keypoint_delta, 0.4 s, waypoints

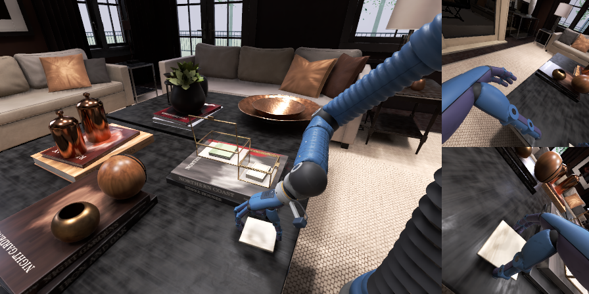R 115 547 463, 0 100 0, -93 -1 37, 100, tips 15 -16 142, 24 99 142, 6 99 141, -9 31 71. L 68 272 88, -35 58 74, 85 -14 51, 116, tips 15 27 139, 23 -111 142, 6 -111 142, -11 -111 137. Camera 1020, 0 48 87, 100 0 0

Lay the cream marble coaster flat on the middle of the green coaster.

R500505500498499502506501498t500497500i500498500m500498500r500500500 L500500500
